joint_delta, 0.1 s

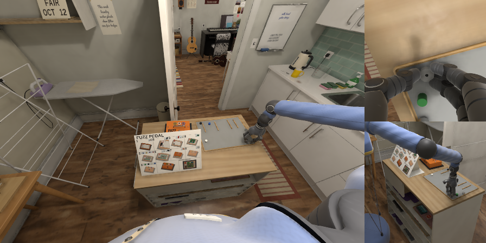R joints 74 72 -103 92 -62 -6 38, 630 -642 26, 1 0 -100, 31 95 0, 14, tips 0 -19 175, 15 17 177, -15 18 177. Torso joints 872. Base. Camera 135 -20 868, 68 -8 -73, -13 -99 -1

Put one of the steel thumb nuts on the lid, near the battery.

R499500500500501500500486t500509497i500494498m500493498 B500500500
